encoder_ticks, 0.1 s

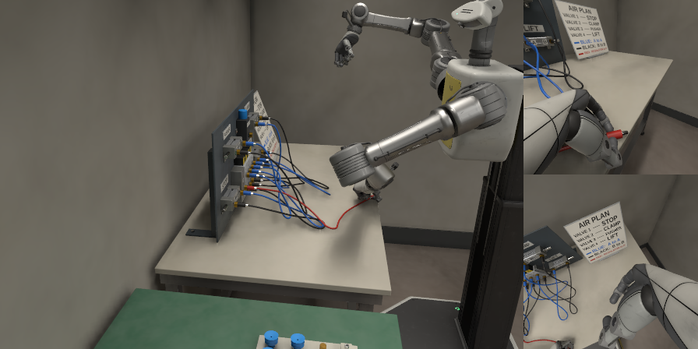R joints 91 113 -85 88 -54 85 -128, 464 -497 465, -13 74 -66, 60 -47 -64, 12, tips 16 31 122, 18 71 124, 7 47 80, -11 43 71. L joints 63 27 -96 116 -164 40 -76, 329 -131 2, -34 -44 -83, -80 60 0, 2, tips 18 -37 121, 19 -61 123, 7 -47 74, -11 -44 65. Torso joints 742. Base. Camera 471 1555 759, 16 -91 -37, -99 -17 0
3086,3331,1081,3044,1433,3012,588,12,16,31,122,18,71,124,7,47,80,-11,43,71,2761,2359,958,3363,186,2499,1186,2,18,-37,121,19,-61,123,7,-47,74,-11,-44,65,742,0,0,2048

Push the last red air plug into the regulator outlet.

3085,3331,1081,3043,1433,3012,587,12,16,30,122,18,71,124,7,47,81,-11,43,71,2754,2360,962,3359,187,2498,1176,0,20,-57,114,23,-43,113,7,-47,72,-11,-45,63,742,0,0,2048
